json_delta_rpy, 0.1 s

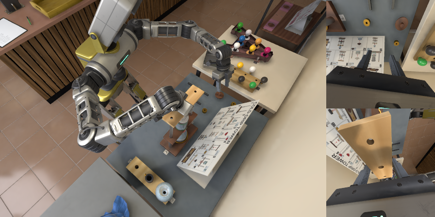R 483 -124 1096, 11 49 -87, -97 23 0, 61. L 607 178 923, 30 -17 -94, 48 88 0, 50. Base. Camera 586 -487 1729, -23 43 -87, 90 44 -2

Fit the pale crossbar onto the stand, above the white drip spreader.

{"right": {"position": {"x": 0.2, "y": -0.4, "z": -0.5}, "grip": 0.46}}
